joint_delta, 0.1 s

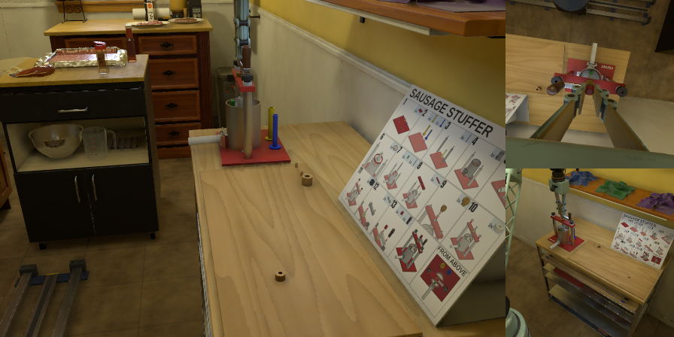R joints -22 36 81 0 63 22, 831 318 1161, 1 0 -100, 0 100 0, 21. Torso joints 147. Base. Camera 656 -946 1378, 14 90 -41, 99 -16 -1

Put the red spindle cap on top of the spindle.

R500500500500500500513 B500500500
